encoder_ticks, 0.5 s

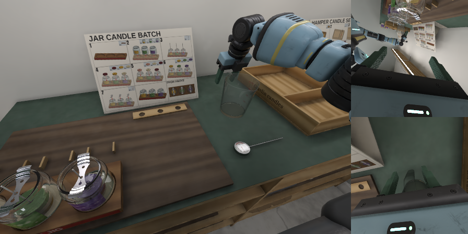R joints 129 38 -93 53 90 -81 15, 705 -385 98, 26 0 -97, 0 -100 0, 60. L joints 114 105 -75 94 -14 81 -79, 384 480 236, 36 -90 -25, 93 37 -1, 108. Torso joints 359. Base. Head -16 42. Camera 211 -23 406, 71 -20 -68, -28 -96 0
3513,2485,988,2656,3075,1125,2217,60,3343,3243,1189,3117,1893,2973,1149,108,359,0,0,2048,1866,2531

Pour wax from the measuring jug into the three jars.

3578,2500,1017,2684,3074,1038,2228,60,3343,3243,1189,3116,1893,2973,1149,108,359,0,0,2048,1868,2531
